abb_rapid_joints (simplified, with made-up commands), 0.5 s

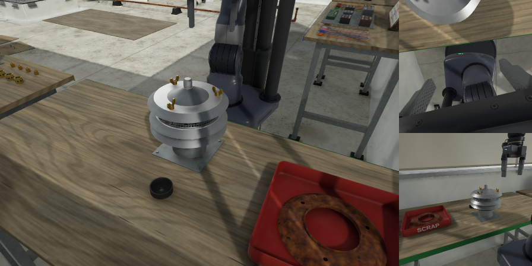R joints -17 -18 94 0 104 0, 245 59 306, 0 0 -100, 30 -95 0, 110. Torso joints 424. Base. Camera 891 509 507, -64 -49 -60, -61 79 0
MoveAbsJ [-17.5,-17.8,93.7,0.1,103.8,0.0], v10, fine, tool0;
g_MoveTo 109.9;
Set_torso [423.8];
Set_base [0.0,0.0,0.0];

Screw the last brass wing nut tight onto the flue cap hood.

Stop;
